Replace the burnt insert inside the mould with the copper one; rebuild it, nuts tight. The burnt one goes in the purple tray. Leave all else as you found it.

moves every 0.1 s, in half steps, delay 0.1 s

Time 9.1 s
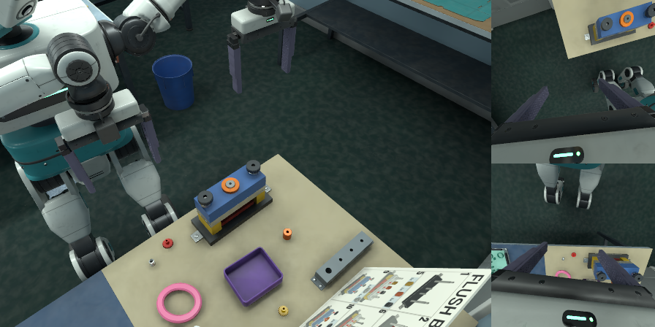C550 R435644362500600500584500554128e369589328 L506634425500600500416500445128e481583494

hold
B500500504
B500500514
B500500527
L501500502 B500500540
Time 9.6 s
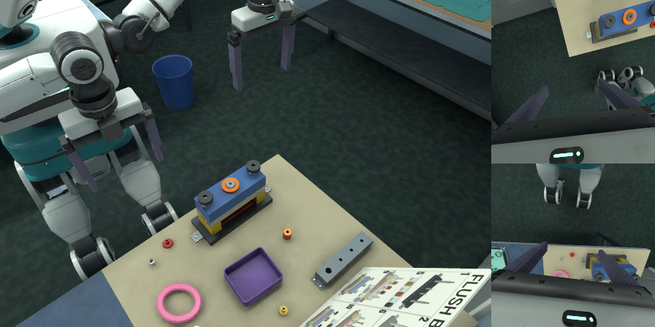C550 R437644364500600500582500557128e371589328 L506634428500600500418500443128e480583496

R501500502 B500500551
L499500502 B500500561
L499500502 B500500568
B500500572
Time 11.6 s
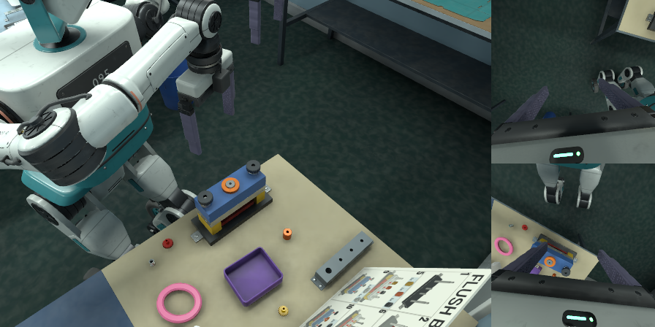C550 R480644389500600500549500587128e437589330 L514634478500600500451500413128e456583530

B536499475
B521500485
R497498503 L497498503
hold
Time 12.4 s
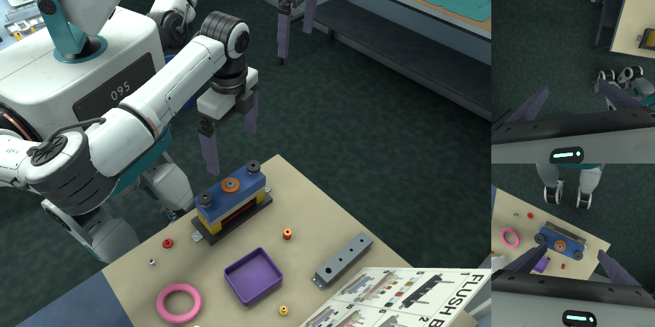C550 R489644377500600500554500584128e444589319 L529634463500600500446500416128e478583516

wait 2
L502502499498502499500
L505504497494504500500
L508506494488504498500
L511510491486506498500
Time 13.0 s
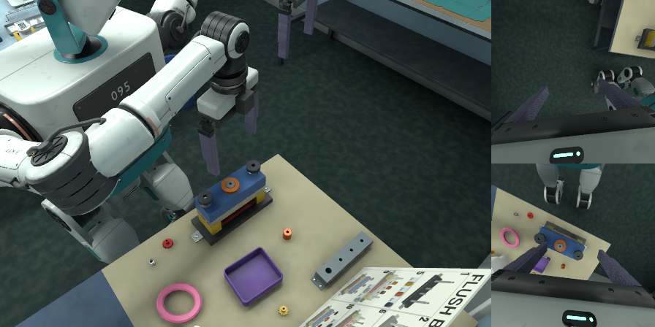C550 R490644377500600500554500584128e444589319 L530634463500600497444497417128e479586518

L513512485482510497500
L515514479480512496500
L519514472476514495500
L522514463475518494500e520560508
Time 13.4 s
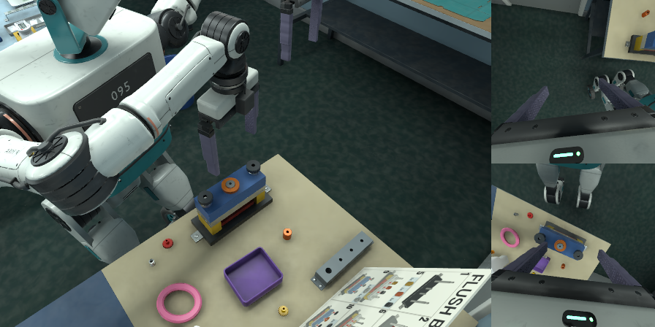C550 R490644377500600500554500584128e444589319 L532637460502599485439489421128e480593520

L523512453473522492500e529568502
L522508440472526489500e535574496
L522502427472530488500e542570486
L522498415473532486500
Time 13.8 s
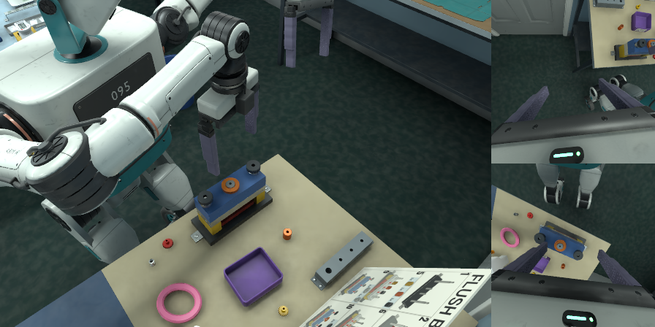C550 R490644377500600500554500584128e444589319 L538639448503592462424477439128e488611520

Re500500500 L519490401472536483500e553558464
L512482391472540481500e560546453
L503476386477544479500e561534443
L493476385484548476500e561524435
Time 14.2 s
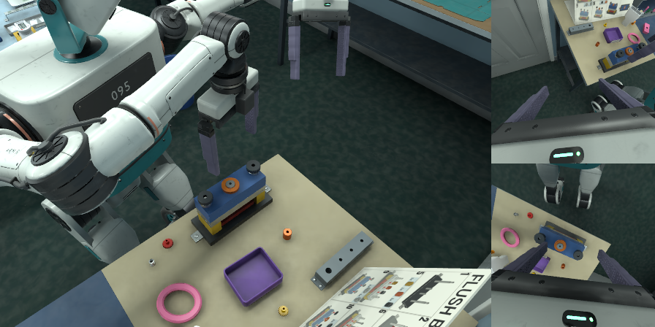C550 R490644377500600500554500584128e444589319 L541637429501584445409477464128e498621513

L483478390489552474500e559506430
L474488400498556472500e552492430
L468500413504560472500e546482430
L463510430512562472500e542468431
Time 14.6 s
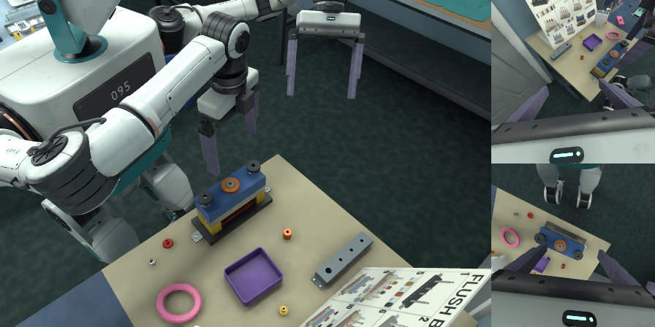C550 R490644377500600500554500584128e444589319 L537633402492581442401497510128e514622493

Re500504500 L466518448519560472500e532460436
L471520464521558473500e524456440
L478518477522554475500e519454445
L483518488523550478500e513452452
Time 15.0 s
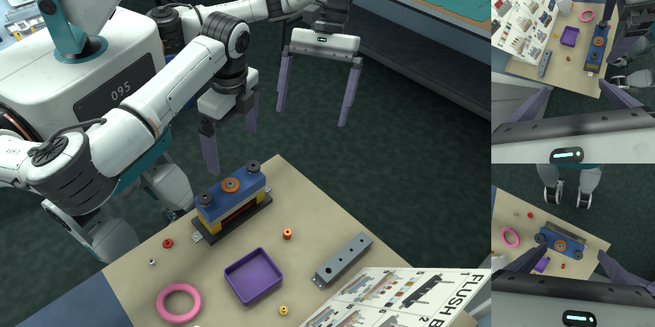C550 R490644377500600500554500584128e444589319 L530637392486590460416511554128e520612479

L489514495523546478500e507450456
L494508500523542480500e501448461
L499504504522536482500e498450464
L502500507522530484500e497456468
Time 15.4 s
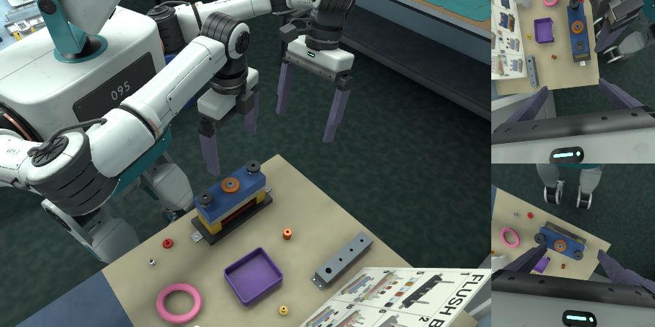C550 R490644377500600500554500584128e444589319 L528639391490598481442510581128e520601471

L506498508519526487500e495462474
L506496508516520488500e494466479
L505496510513516491500e494474486
L504498507511512493500e495480490
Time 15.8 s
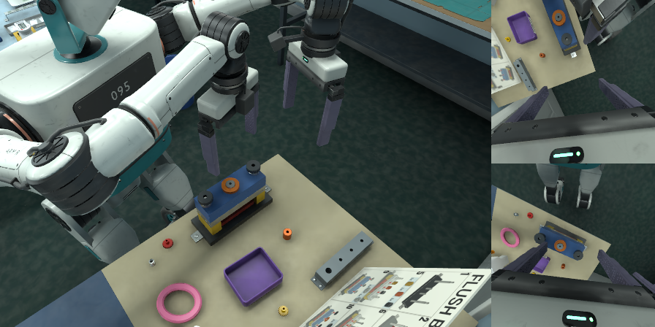C550 R490644377500600500554500584128e444589319 L529639392497600495457503590128e519595466

L503498503506506495500
L502498501502502499500
hold
hold
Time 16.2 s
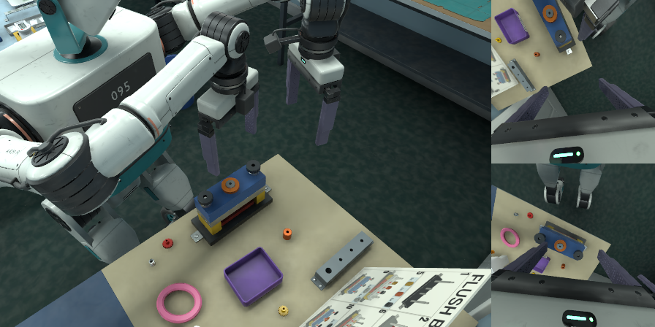C550 R490644377500600500554500584128e444589319 L529639393500600500462500593128e519593465

hold
hold
R495500490500514500460
R489500480500532500460
R481502467500552500460
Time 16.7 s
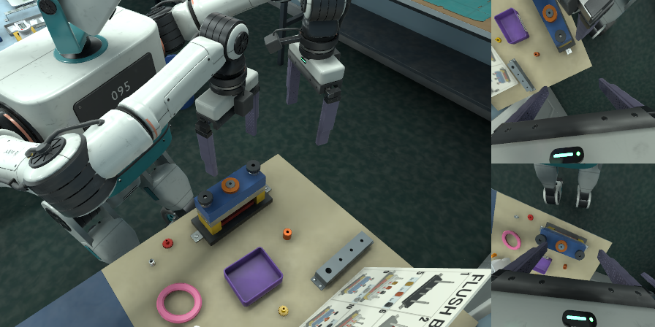C550 R489644376500600500560500580128e443589318 L529639394500600500462500593128e519593465

R474502455500568500500
R471502445500582500460
R467502442500590500460e451480454
R466502440502594501462e447480455
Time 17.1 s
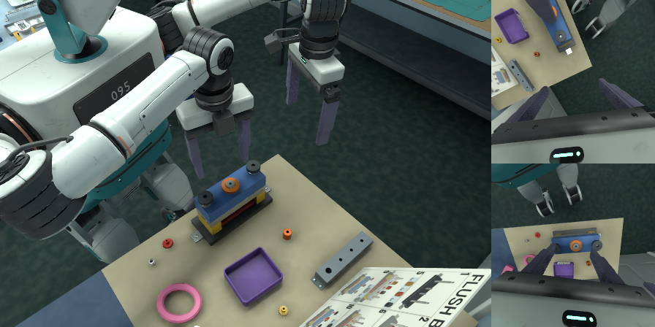C550 R483645365501600500593500537088e437587309 L529639393500600500462500593128e519593465

R466500440502594501500e444484456 L498500499500502500460
R466500440499594502500e445486460 L491502495501514498460
R466500440499594502500e444486464 L484506491501532498460
R466502440500594500500e441486466 L472510483500552500500
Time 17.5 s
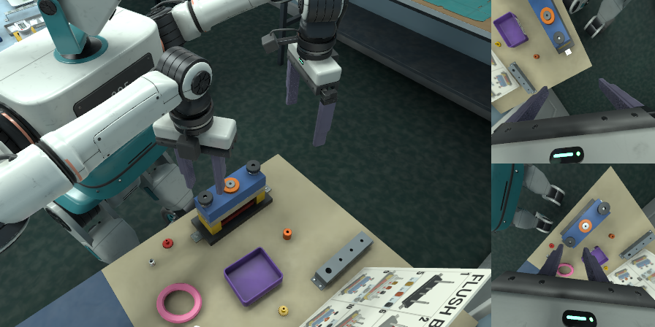C550 R476645352500600500594500467050e424583300 L528639393501600500469500595128e519593464

R466502440500594500500e440488469 L461514476499570502500
R466502440499594502500e439488473 L456516474500582500460
R465502442499592502500 L452518471500590500478
R469502445500586500500 L450518470500592500500e504510472
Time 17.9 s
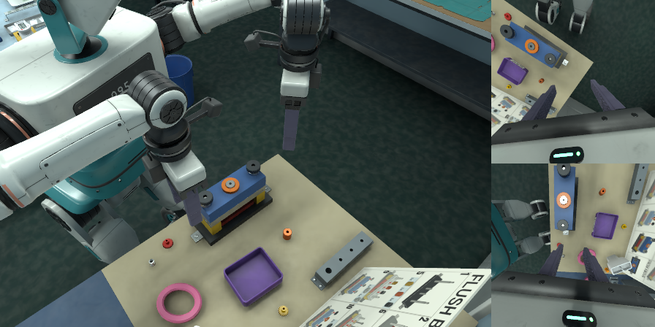C550 R468645339500600500549500413050e411581293 L520642388501600500524500597088e520594461

R473502450500574500500 L449518470500592500500e503508470
R479500465499554502500 L449516470499592502500e504510468
R488500478499536502500 L450518470499592502500e504512468
R495500488499518502500 L456516474500584500500
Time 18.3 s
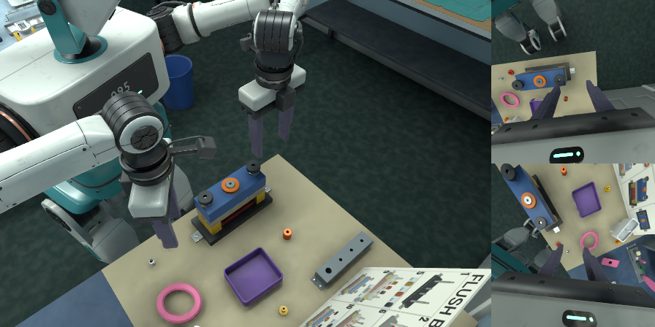C550 R463646330500600500502500400050e400580289 L508646381500600500581500558066e521596454

L461514478500574500500
R500500500498500499500 L470510483499556502500
L481508488499538502500
R499500502500500500500 L491504495500518500500
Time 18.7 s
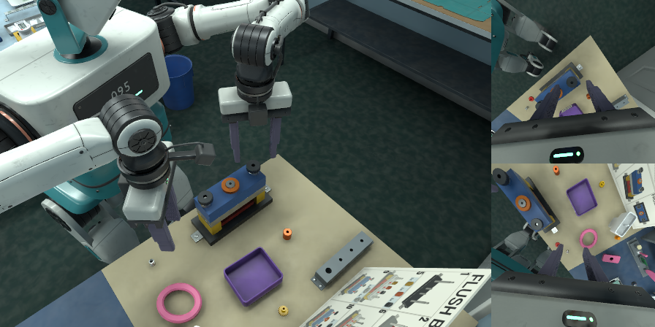C550 R463646329500600500497500400050e399580289 L501649377500600500599500512066e521599447

hold
R500500500
hold
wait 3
L500514500500512500480
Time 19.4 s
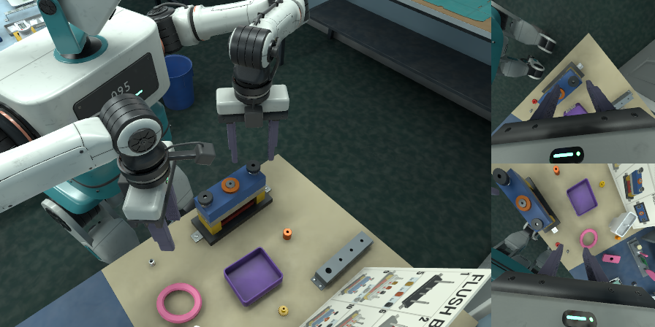C550 R463646329500600500497500400050e399580289 L500649376500600500600500507066e521600446

L501530502500522500500
L501536502500522500500
L501532502500516500500e504514507
L499530502500510500500e503510509
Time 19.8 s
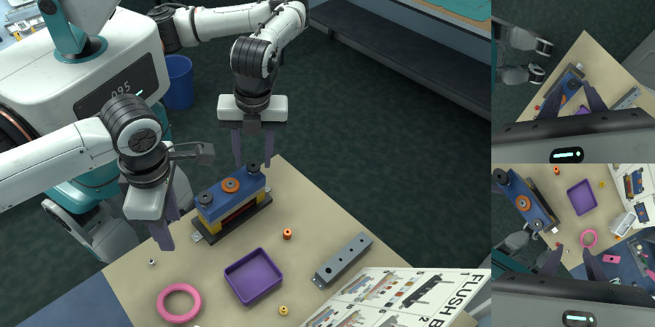C550 R463646329500600500497500400050e399580289 L500655377500600500600500494046e522603447

L500528500
L500518500
hold
hold
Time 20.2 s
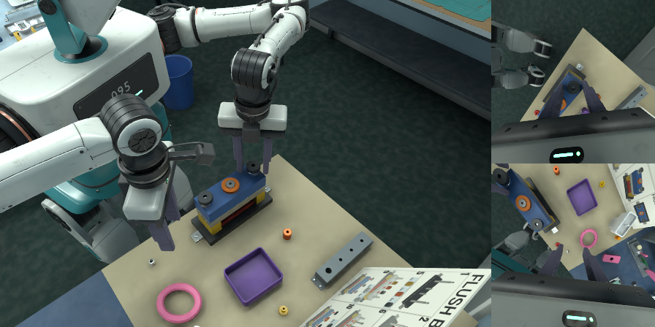C550 R463646329500600500497500400050e399580289 L500660377500600500600500491046e522605447

L500498500500500500475
hold
L500500500
hold
hold
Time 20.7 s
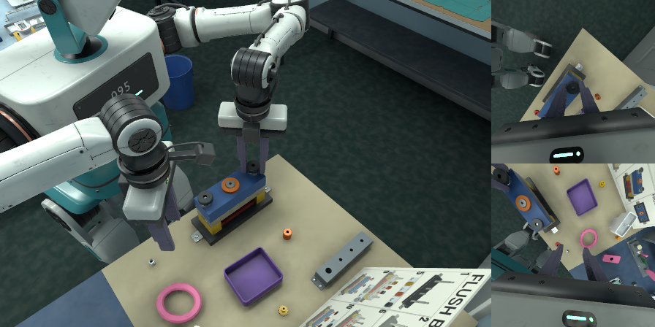C550 R463646329500600500497500400050e399580289 L500660377500600500600500491030e522605447

hold
L500500500500450500500
L500500500500400500500e498486506
L500500500500384500500
L500500500500384500500
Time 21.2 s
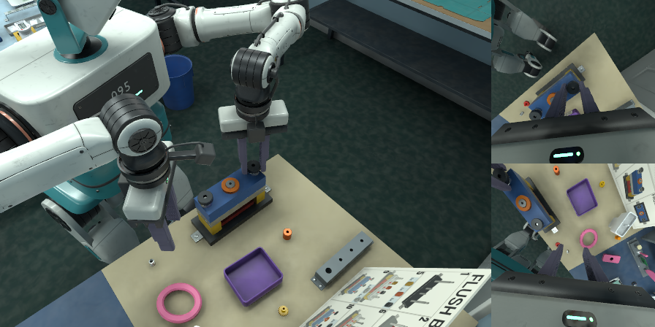C550 R463646329500600500497500400050e399580289 L500660377500600500596500527030e522604448

L498500499500382500500e498486506
L498500499500382500500
L498500499500382500500e496482505
L498500499500384500500
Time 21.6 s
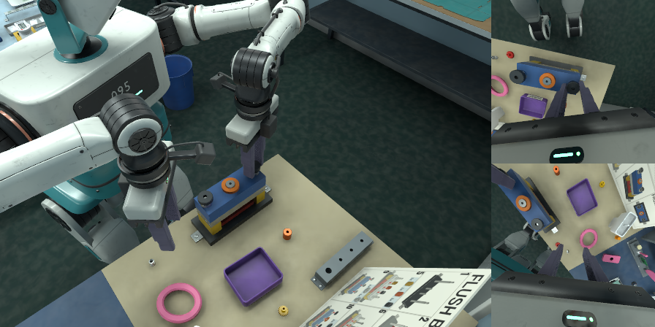C550 R463646329500600500497500400050e399580289 L500659377500600500540500592030e522601448

L498500499500384500500
L498500499500382500500e495480503
L498500499500382500500
L498500499500384500500
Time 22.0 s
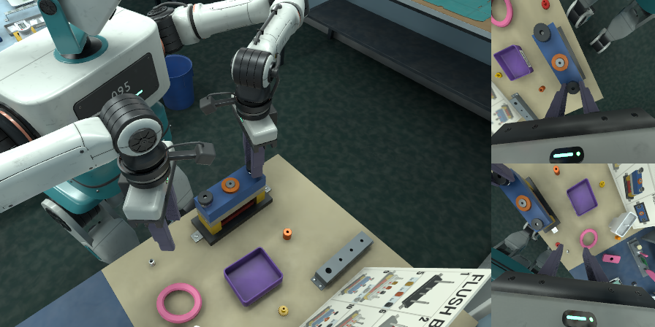C550 R463646329500600500497500400050e399580289 L500659377500600500454500589030e521597449

L498500499500384500500e493478502
L499500498500382500500
L499500498500382500500
L499500498500382500500e492478500
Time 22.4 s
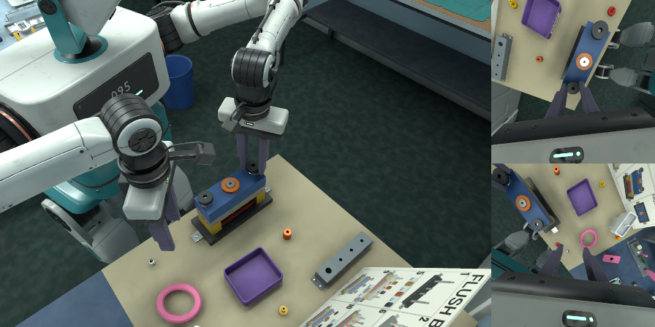C550 R463646329500600500497500400050e399580289 L500659377500600500402500521030e519593450

L499500498500382500500
L501500498500382500500
L501500498500384500500e489474501
L501500498500384500500
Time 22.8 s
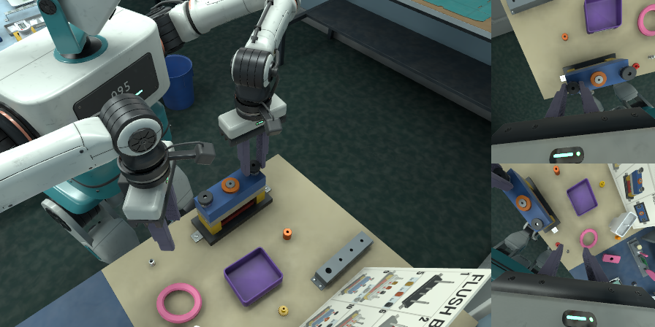C550 R463646329500600500497500400050e399580289 L500659377500600500422500437030e518588450

L501500498500382500500
L501500498500382500500e486474498
L500500500500382500500
L500500500500382500500
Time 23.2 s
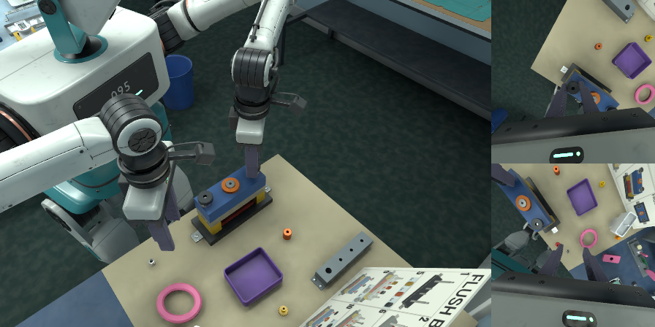C550 R463646329500600500497500400050e399580289 L500659377500600500499500400030e515583450

L500500500500384500500e484470497
L500500500500392500510
L500500500500432500500
L500500500500476500500
